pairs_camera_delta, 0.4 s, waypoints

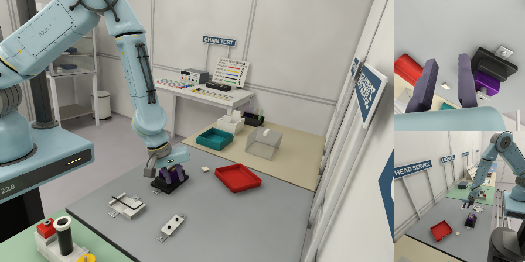R -80 146 703, 26 90 35, -97 25 8, 28. Camera 498, 10 -91 -39

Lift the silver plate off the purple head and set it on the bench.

position x=-13 y=-34 z=+27 rotation rx=-12.9 ry=-35.4 rz=-25.3
